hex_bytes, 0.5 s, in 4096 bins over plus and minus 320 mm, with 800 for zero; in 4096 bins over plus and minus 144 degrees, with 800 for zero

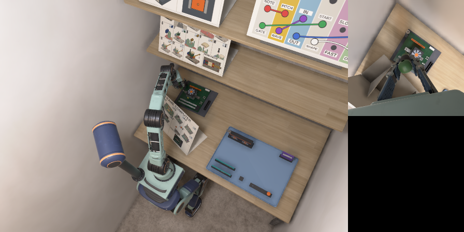R -275 1597 972, 9 97 20, 95 -15 27, 31. Base. Camera 1800, -18 89 42, 98 19 0

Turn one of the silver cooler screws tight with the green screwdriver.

8078117FF8007FF4B3D2F800800800
